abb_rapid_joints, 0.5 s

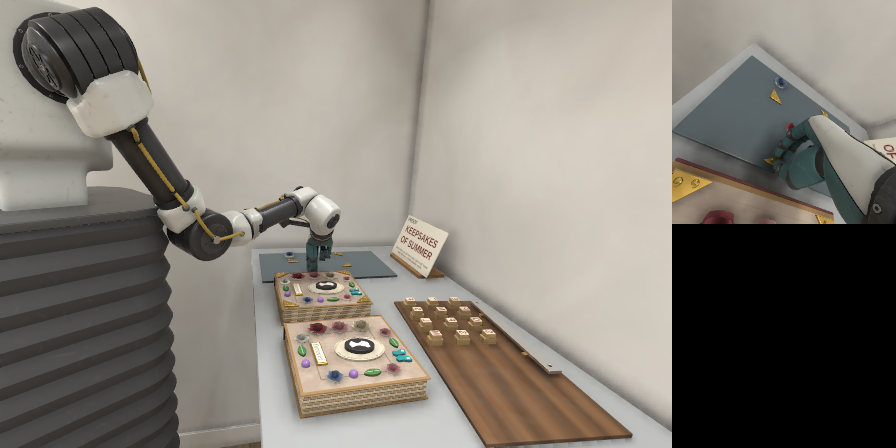R joints 27 -6 75 21 -76 -47, 555 -103 24, 0 0 -100, 68 74 0, 4, tips 16 37 123, 23 54 124, 6 57 125, -10 41 60, -21 40 55. Torso joints 462. Base. Camera -157 -777 398, 75 62 -23, 65 -76 5
MoveAbsJ [26.6,-6.3,75.3,20.6,-75.7,-46.5], vmax, fine, tool0;
g_MoveTo 3.8;
Set_thumb [15.8,36.7,122.8];
Set_index [23.2,54.1,124.4];
Set_middle [6.4,56.8,125.2];
Set_ring [-9.6,40.7,60.1];
Set_little [-20.7,39.9,54.5];
Set_torso [462.3];
Set_base [0.0,0.0,0.0];

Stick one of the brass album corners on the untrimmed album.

MoveAbsJ [26.6,-6.5,76.5,20.3,-76.9,-46.0], vmax, fine, tool0;
g_MoveTo 0.0;
Set_thumb [16.8,46.2,119.8];
Set_index [22.3,48.5,122.5];
Set_middle [5.5,50.3,122.2];
Set_ring [-10.6,41.7,57.7];
Set_little [-20.8,41.1,52.2];
Set_base [-0.1,0.0,0.0];
